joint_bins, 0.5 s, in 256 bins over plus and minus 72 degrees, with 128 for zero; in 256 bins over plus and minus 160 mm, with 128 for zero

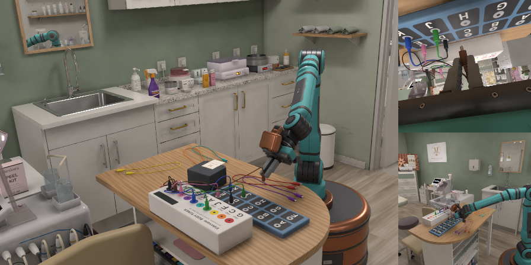R joints -26 1 111 -55 31 70, 765 233 117, 80 -8 -59, 10 99 0, 11. Base. Camera 1858 1048 740, -65 -69 -32, -71 70 -6

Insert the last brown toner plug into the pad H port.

129 135 129 115 123 142 0 128 128 128
